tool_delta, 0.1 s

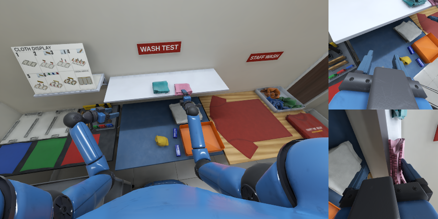R 149 625 617, -12 35 93, -4 -94 34, 94. L -333 576 427, 42 62 66, 85 0 -53, 58. Base. Head -6 52. Camera 1761, 0 79 62, 100 0 0

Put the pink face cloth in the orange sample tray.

R500497496498500501499 L500500500 B500500500 E500500
